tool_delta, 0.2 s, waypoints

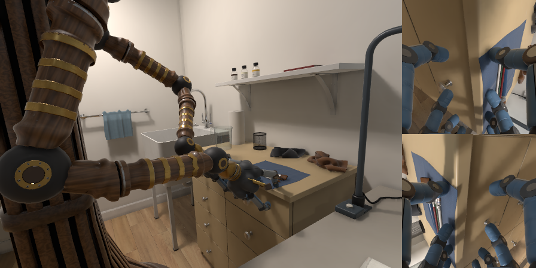R 205 363 715, 63 61 47, -77 55 31, 90, tips 0 -55 179, 55 0 179, 0 55 179, -55 0 179. L 130 363 855, 74 61 28, 16 -56 81, 89, tips 0 55 179, 54 0 179, 0 -54 179, -55 0 179. Base. Camera 494, -1 18 98, 100 7 0

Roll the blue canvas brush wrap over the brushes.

R503503496500501500499t500501500i500500500m500500500r503502500 L502496497501500500499t500498500i500500500m500500500r503497500 B500500500
